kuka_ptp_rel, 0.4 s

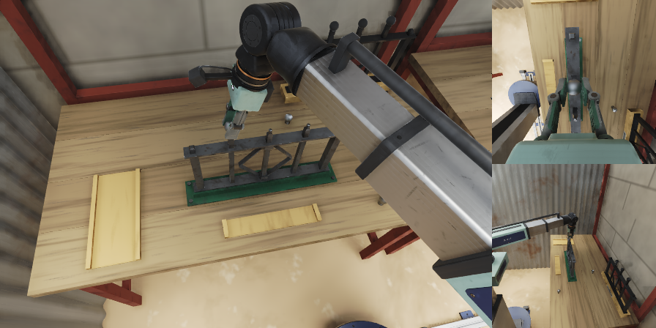R joints 65 95 118 118 15 -88 -65, 407 -628 282, 28 0 -96, 1 -100 0, 25. Torso joints 713. Base. Camera 461 -245 761, -12 -51 -85, -98 19 3

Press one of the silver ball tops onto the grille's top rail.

PTP_REL {A1 -0.03, A2 -1.42, A3 -0.6, A4 -0.6, A5 0.01, A6 1.38, A7 -0.33}
GRIP(0.2)
